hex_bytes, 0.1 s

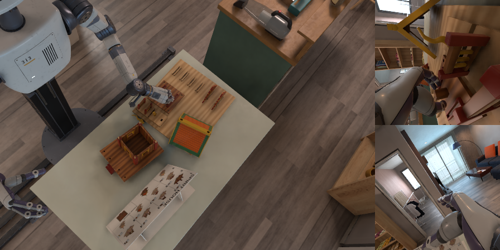R -298 962 160, 94 30 18, 23 -14 -96, 96, tips 15 -12 123, 21 106 124, 4 106 125, -13 107 122, -28 104 102. L 85 1539 787, 43 69 58, -81 1 59, 36, tips 15 -22 125, 23 -73 125, 5 -72 125, -10 -40 66, -22 -39 60. Base. Camera 1581, 12 92 37, 99 -13 0

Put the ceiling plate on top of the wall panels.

800800800800800800000800800800800800800800800800800800800800800800800800800800800800C6D8037DD7F7800800800800800800800800800800800800800800800
